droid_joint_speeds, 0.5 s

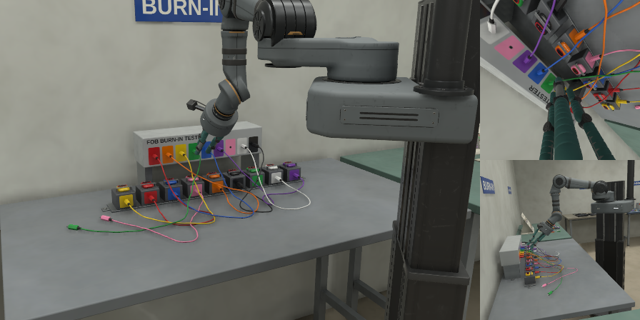R joints -1 60 70 110 4 -54 104, 517 -433 168, 47 -55 -69, -45 53 -72, 29. Torso joints 942. Base. Camera 113 973 526, 19 -95 -26, -98 -20 0

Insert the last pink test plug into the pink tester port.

[-0.28, 0.35, 0.01, 0.50, -0.09, -0.57, -0.05, 0.78, 0.000, 0.000, 0.000, 0.000]
